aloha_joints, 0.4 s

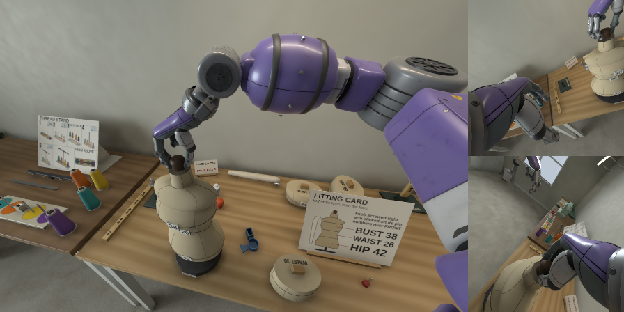R joints 125 42 -92 107 96 -57 10, 481 -32 410, 2 1 -100, 54 84 2, 23, tips 15 28 124, 24 66 125, 6 67 125, -10 42 57. L joints 143 83 -100 119 94 -73 18, 430 303 442, 0 0 -100, -94 34 0, 66, tips 15 -6 125, 24 -87 125, 6 -88 125, -10 -40 66. Torso joints 479. Base. Camera 143 -34 646, 76 -31 -57, -38 -93 0
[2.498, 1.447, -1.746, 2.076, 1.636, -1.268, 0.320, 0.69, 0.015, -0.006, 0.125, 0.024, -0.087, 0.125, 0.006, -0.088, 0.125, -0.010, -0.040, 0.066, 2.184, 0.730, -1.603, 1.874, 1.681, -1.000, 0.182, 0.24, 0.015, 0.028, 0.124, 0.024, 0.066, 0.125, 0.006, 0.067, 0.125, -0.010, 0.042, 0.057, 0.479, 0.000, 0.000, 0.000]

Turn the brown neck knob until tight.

[2.498, 1.447, -1.746, 2.075, 1.636, -1.268, 0.319, 0.70, 0.015, -0.006, 0.125, 0.024, -0.087, 0.125, 0.006, -0.087, 0.125, -0.010, -0.040, 0.066, 2.342, 0.587, -1.735, 2.026, 1.271, -1.299, 1.341, 0.09, 0.017, 0.047, 0.118, 0.022, 0.058, 0.123, 0.006, 0.058, 0.121, -0.010, 0.043, 0.056, 0.478, 0.000, 0.000, 0.000]
